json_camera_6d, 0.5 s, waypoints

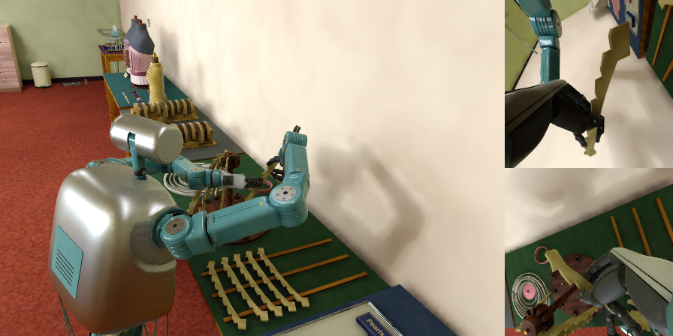R 74 -1 1436, -64 4 77, 50 78 37, 19, tips 15 29 124, 21 62 125, 4 64 125. L 20 54 1396, 80 2 60, -60 2 80, 3, tips 15 -36 125, 21 -54 126, 4 -55 126. Base. Camera 950, 4 -90 -44
{"right": {"position": [0.074, -0.001, 1.436], "rotation": [0.584, -0.622, 0.521, 0.501, 0.782, 0.372], "gripper": 0.019, "thumb": [0.015, 0.029, 0.124], "index": [0.021, 0.062, 0.125], "middle": [0.004, 0.064, 0.125]}, "left": {"position": [0.020, 0.054, 1.396], "rotation": [-0.004, 1.000, -0.028, -0.598, 0.020, 0.801], "gripper": 0.003, "thumb": [0.015, -0.036, 0.125], "index": [0.021, -0.054, 0.126], "middle": [0.004, -0.055, 0.126]}, "base": [0.000, 0.000, 0.000]}

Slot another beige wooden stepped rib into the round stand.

{"right": {"position": [0.074, -0.018, 1.427], "rotation": [0.584, -0.627, 0.516, 0.502, 0.778, 0.377], "gripper": 0.005, "thumb": [0.018, 0.046, 0.119], "index": [0.020, 0.051, 0.121], "middle": [0.004, 0.057, 0.122]}, "left": {"position": [0.020, 0.040, 1.387], "rotation": [-0.004, 1.000, -0.029, -0.598, 0.021, 0.801], "gripper": 0.000, "thumb": [0.015, -0.041, 0.124], "index": [0.021, -0.054, 0.125], "middle": [0.004, -0.054, 0.125]}, "base": [0.000, 0.000, 0.000]}
